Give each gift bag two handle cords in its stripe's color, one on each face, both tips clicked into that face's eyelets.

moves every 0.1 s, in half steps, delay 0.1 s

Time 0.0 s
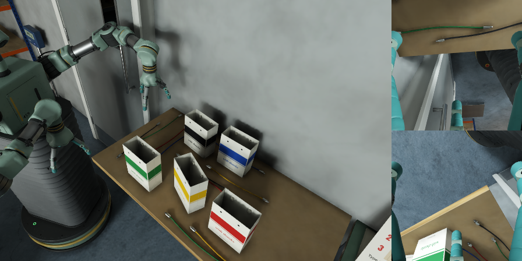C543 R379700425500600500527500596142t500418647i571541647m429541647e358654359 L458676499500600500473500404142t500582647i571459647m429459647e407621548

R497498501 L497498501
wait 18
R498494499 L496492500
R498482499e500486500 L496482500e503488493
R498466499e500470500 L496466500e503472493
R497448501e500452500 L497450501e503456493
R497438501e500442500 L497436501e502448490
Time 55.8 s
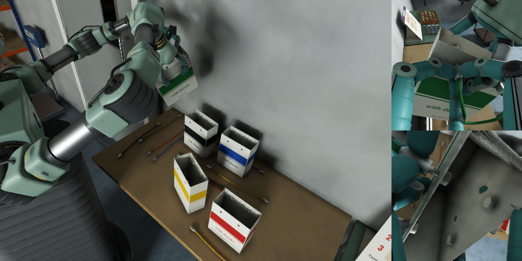C543 R486614452526589538560516422067t500455646i527527645m468524645e468577360 L484601463550526417437446445007t500513632i508495632m491493633e390617512

hold
L503504477
L505504476
L507504473
L507506471
hold
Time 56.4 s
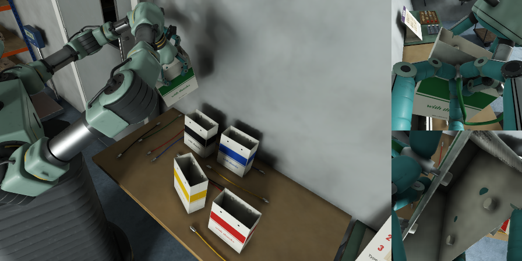C543 R486614452526589538560516422067t500455646i526529645m467525645e468577360 L484601463550526417437446445007t500513632i508495632m491493633e391617511

hold
R488492508 L503504477
R488492508497498497500 L499502480e509496493
R486492509498500499500 L494500489
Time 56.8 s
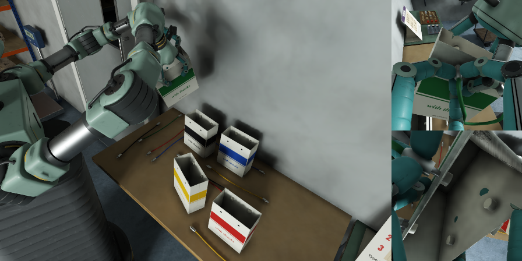C543 R486614452526589538560516422067t500455646i526529645m467525645e468577360 L484601463550526417437446445007t500513632i508495632m491493633e391617511

R486492507498502499500 L490498498
R486494507500502500500 L484496507
R490494504500504500500 L484494513
Rt500510499i498488499m506491499 L483494515
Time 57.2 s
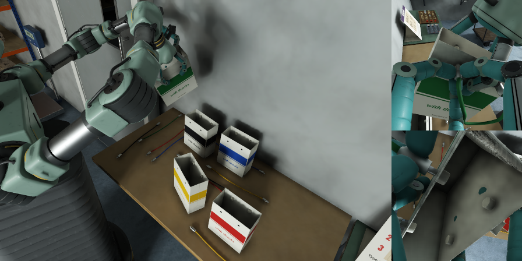C543 R484614453526588538558517421066t500453646i527526645m468523645e468577361 L482601464549526417437446445007t500513632i508495632m491493633e390616512

R494496500499504502500 L487494512
Rt500511498i496493498m503494499 L491494507t500483488i480512480m522514479
Lt500487491i484510485m518512484
L496496500t500485489i482511483m520513481
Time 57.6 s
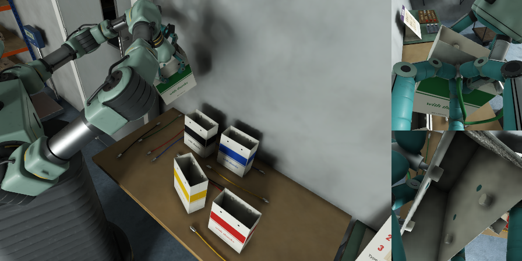C543 R483613454526589538557517420065t500451647i528522645m470521645e467576362 L481600467549526417437445445006t500513632i508495632m492493633e388616513

Ri497496499m501493499 Lt500483488i480512480m522514478
R500498494 Lt500481486i478513477m523515475
hold
Lt500484488i480512480m521514478
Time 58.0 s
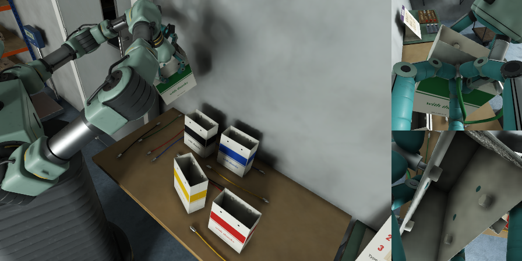C543 R483613453526589538557517420064t500450647i527522645m470521645e467576362 L481600467549526417436445445006t500513632i508495633m492493633e388616513

Ri497497500m500493500 Lt500496495i493505490m508507489
Lt500512499i512494498m489496497
Lt500519501i520489500m481491499
Lt500520503i522488503m478489502
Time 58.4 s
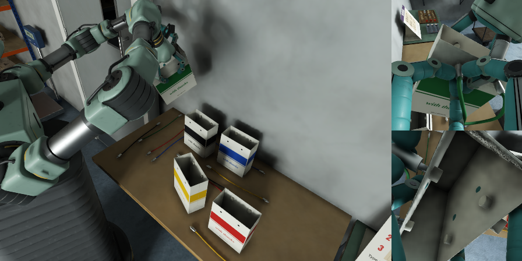C543 R484613453526589537557517419065t500451646i525523645m469521645e467576362 L481600467549526417436445445015t500519631i512493629m488493630e388616513

Lt500511502i513493502m487493502
Lt500503501i504498501m495497501
Rm502492499 Lt500499499
Lm501500500
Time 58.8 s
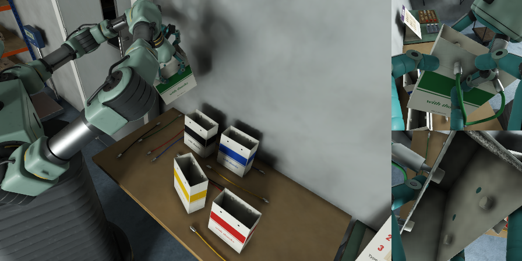C543 R484613453526589538557517419065t500451646i525524645m469521645e467576362 L481600467549526417437446445050t500533634i528484633m472484633e388616513

Lt500499499
hold
L496496499
Ri500496500m501491499 L491494507
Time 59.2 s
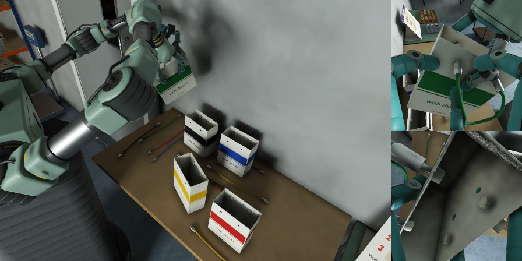C543 R484613453526589538557517419065t500451646i525524645m469520645e467576362 L481600467549526417437446445048t500532633i528484633m472484633e388616513

R500498494 L481490520
R503500488 L469490535503500499500
R508504480500498500500 L456494545507500499500
R510516470497492497500 L445508545519498495500
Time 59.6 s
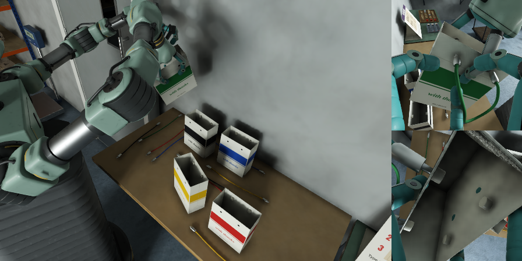C543 R484614452526589538557517419065t500451646i525524645m468520646e467576361 L478599471549527417436446445048t500532633i528484633m472484633e386615514

R507534460491480494500 L433530531537498493500
R496558455484466491500 L422556516558500489500
R481580456476452490500 L410578505576502488500
R468598461470440488500 L401592499590504486500
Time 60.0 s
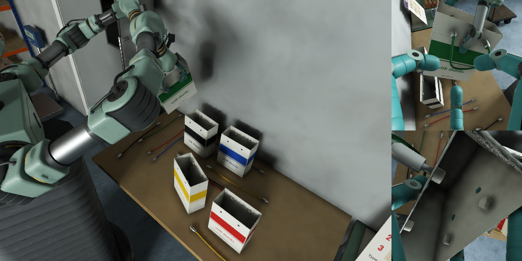C543 R485621447525590536567511427064t500451646i525524645m468520646e470578356 L466606478552543426435464434048t500532633i528484633m472484633e375614519

R460608467468432489500 L397600499595506489500
R456612469468426489500 L395602499596508491500t500500501
R456612469469426492500 L395604499597512494500t500496499i494503497m506504497e420472507
R457612468471424493500 L400600496593514499500t500498500i498501500m502502500
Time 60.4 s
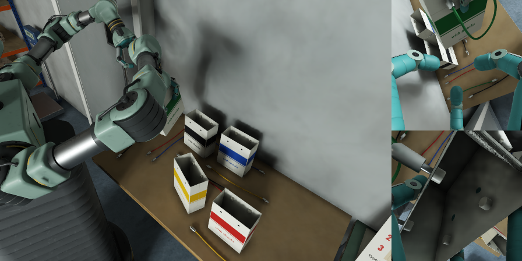C543 R478640441518595527591494459064t500451646i525524645m468520646e474584355 L449624479554572457431509428048t500532633i528484633m473484632e357611523

R457612468472424495500 L409592496586514500500t500496498i495503498m505503498
R457614468473424498500 L424576495570512502500t500490495i487507493m513507494
R457614468474424500500 L443554497552508504500t500500499i499501501m501500501
R456612469476424501500 L465532497533506503500t500502502i503498503m496498503
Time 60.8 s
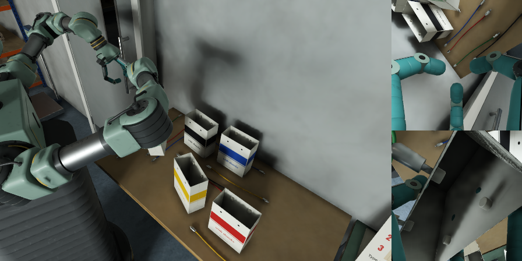C543 R471660436511598517599488505064t500451646i525524645m468520646e478591357 L434641480553584492427541446028t500524630i518490628m482489629e347607524

R456612469478422502500 L482514497t500504503i507496504m493496504
R456610469479424504500i501495500m502491499
R458606470481426505500
R463594474484436507500 L500498496
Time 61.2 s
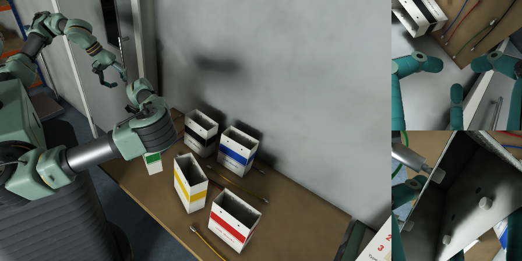C543 R463680431504600507586493550064t500451646i525523645m468519646e480600361 L430644481552585500425546452040t500528633i524486632m476486632e346606523

R470580477489448506500
R481562484491466505500
R489548489495482502500
R495536496t500507500i501497500m501496500
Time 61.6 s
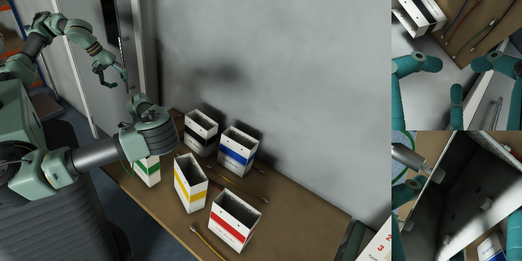C543 R458694427500600500568500574064t500451646i525523645m468519646e481608365 L431644481552585500425546452040t500528633i524486633m476486633e346606523

R497526497500498500500t500501500i500499500m500499500
R499518497t500499500i501501501m499501501
Rt500498500i503502501m497501501
Rt500497500i504502501m496501501
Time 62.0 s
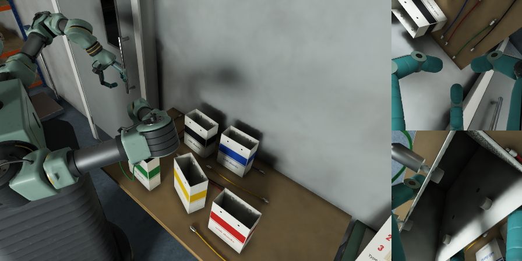C543 R458699427500600499566501575068t500448646i525524646m468521646e482612367 L431644481552585500425546452040t500528633i524486633m476486633e346606523

R499498497t500494500i512504501m489505501
Rt500485500i525507501m478511500
Rt500478500i530510501m475514500
Rt500485500i525508500m480511499
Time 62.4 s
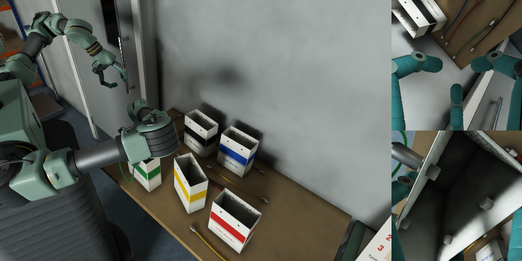C543 R458699427500600500566500575098t500437647i542530648m452528648e482612367 L431644481552585500425546452040t500528633i524486633m476486633e346606523

Rt500495500
Rt500501500i507502499m496502499
hold
hold
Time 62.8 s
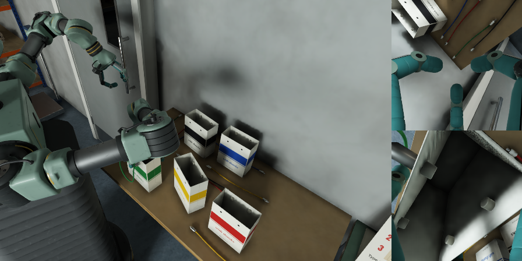C543 R458699427500600499566501575129t500427647i562536647m437537647e482612367 L431644481552585500425546452040t500528633i524486633m476486633e346606523

hold
hold
hold
hold
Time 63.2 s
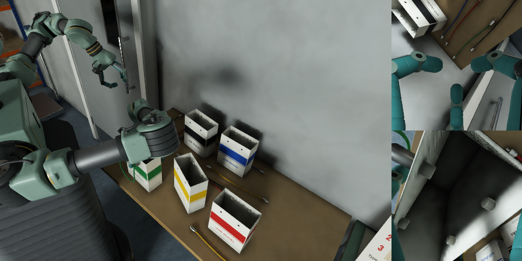C543 R458699427500600499566501575129t500427647i563537647m437537647e482612367 L431644481552585500425546452040t500528633i524486633m476486633e346606523

hold
R500482496
R500462496
R499426497
R499398497t500505500i497498500m504498500
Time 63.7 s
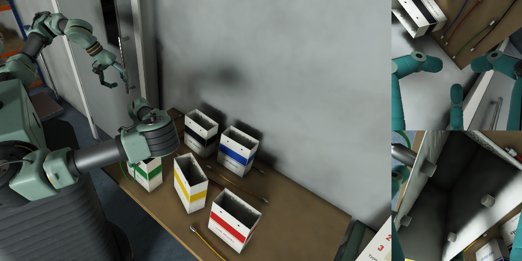C543 R458697427500600499566500575129t500427647i563537647m437537647e482610367 L431644481552585500425546452040t500528633i524486633m476486633e346606523

R500380496500504500500t500513500i491494500m510494500
R501384492500510500500i491494500m510494500
R508410486500526500500t500508500i491494500m510494500
R513442479500544500500t500504500i490495500m510494500
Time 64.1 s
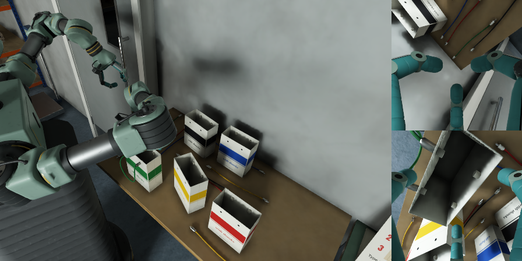C543 R458679427500600500568500573110t500438647i556532647m445532647e479599363 L430644481552585500425546452040t500528633i524486633m476486633e346606523

R523472470500564500500t500503500i490495500m510494500
R528488464500578500500t500505500i490495500m510494500
R532496459500588500500t500507500i490494499m510494497
R531498456500592500500t500509500i490494495m510494493
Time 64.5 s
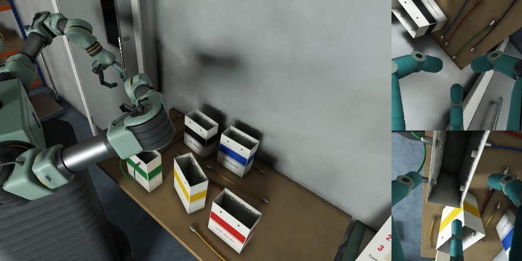C543 R462672423500600500588500548090t500443647i544526647m457525647e479595357 L431644481552585500425546452040t500528633i524486633m476486633e346606523

R531498456500594500500t500509500i490494491m511494489
R531498456500592500500t500509498i489493487m511494489
R531498456500592500500t500512492i490494490m510494492
R532498457500592500500t500512489i491495495m509494497
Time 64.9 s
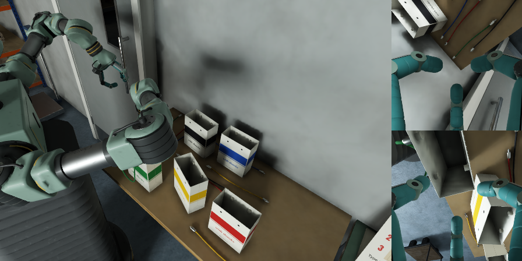C543 R467672416500600500600500494061t500454646i531518638m471517636e481596349 L431644481552585500425546452040t500528633i524486633m476486633e346606523

R532498459498594499500t500512488i491495498m505497499
R532498459498594499500t500510493i495497500m504497500
R530498458498594499500t500508497i496498500m504498500
R531498456501592498500t500506499i498499500
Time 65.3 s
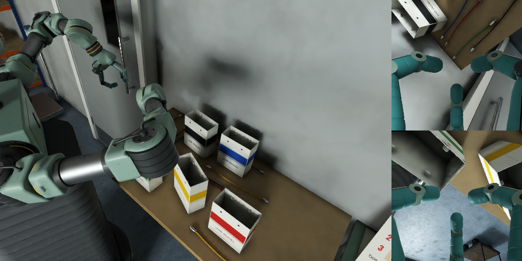C543 R473672409499600500582500442036t500470634i520512633m479512633e482598341 L431644480552585500425546452040t500528633i524486633m476486633e346606523

R531498456501592498500t500506500m502499500e499506459
R530498458501592498500t500503499i499499499m501499499
R532498459500594500500t500504498i496498497m504498497
R532498459500594500500t500500499i499499500m501500500
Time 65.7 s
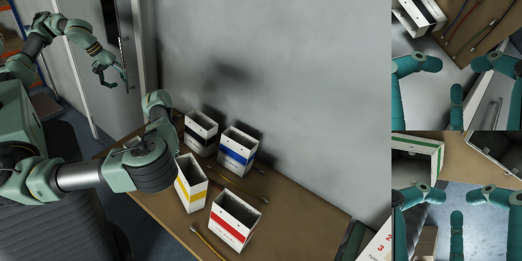C543 R479672402500600500539500408028t500477633i519511633m482510633e482599333 L431644480552585500425546452040t500528633i524486633m476486633e346606523

R532498459500594500500t500502500i497498499m503498499
R530498458500592500500t500501501i502501501m498501501
R530498458500592500500m498501501
R530498458498592499500i502501501
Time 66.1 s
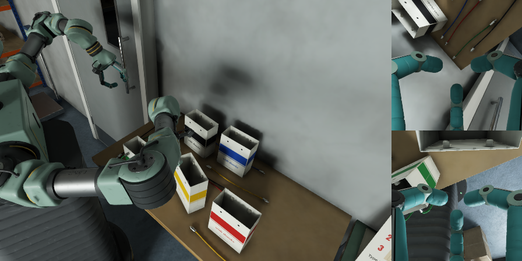C543 R484672395500600500484500401023t500479632i516509631m484509632e482602325 L431644480552585500425546452040t500528633i524486633m476486633e346606523

R532496459498592499500
R530496458498594499500
R529496460500594500500
R530498458500594500500
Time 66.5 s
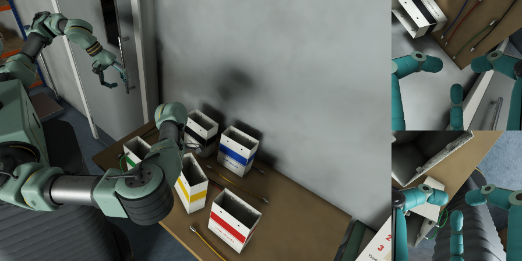C543 R490672388500600500434499425026t500479632i518510632m482510632e481604319 L431644480552585500425546452040t500528633i524486633m476486633e346606523

R532498459500592500500
R532498459498592499500e494510472
R532498459498592499500e494508476
R529498460498592499500e494510476
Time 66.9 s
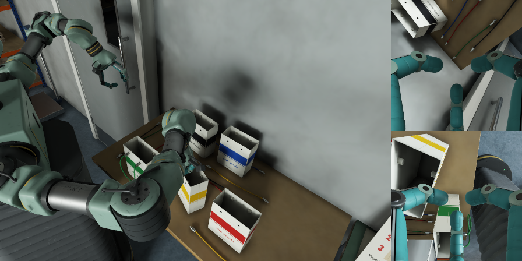C543 R496672381499600500404499471026t500479632i518510632m482510632e480607312 L431644480552585500425546452040t500528633i524486633m476486633e346606523

R529500460501594498500e494512476
R529504460501594498500
R530522458500594500500
R530544458500592500500
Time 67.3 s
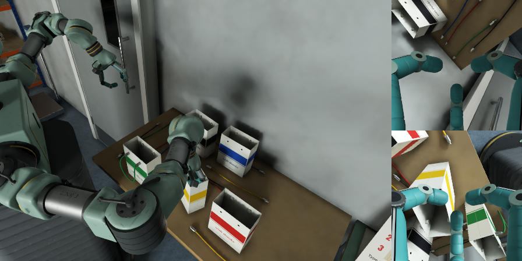C543 R501672374500600500404500527026t500479632i518510632m482510632e479608307 L431644480552585500425546452040t500528633i524486633m476486633e346606523

R530578458498592499500
R531606461498590499500
R528630464498584499500
R523640468500572500500
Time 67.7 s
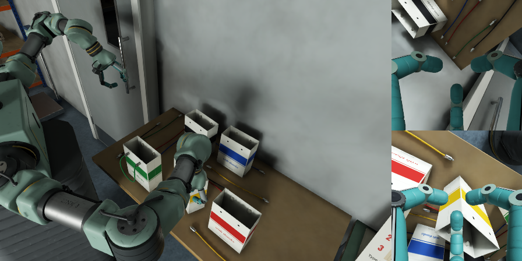C543 R507684367500600500432500573026t500479632i518510632m482510632e479617303 L431644480552585500425546452040t500528633i524486633m476486633e346606523

R516640476501554498500
R509630484501536498500
R501606492e506550513
R497576497
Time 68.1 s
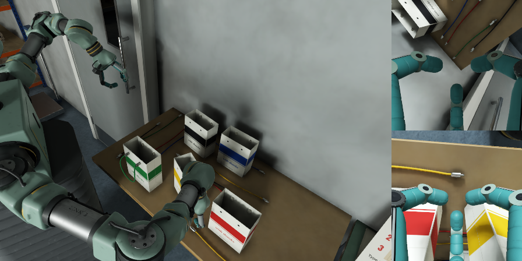C543 R511708363499600500463500593026t500479632i518510632m482510633e479630302 L431644480552585500425546452040t500528633i524486633m476486633e346606523

R498544499
hold
R498504499
hold
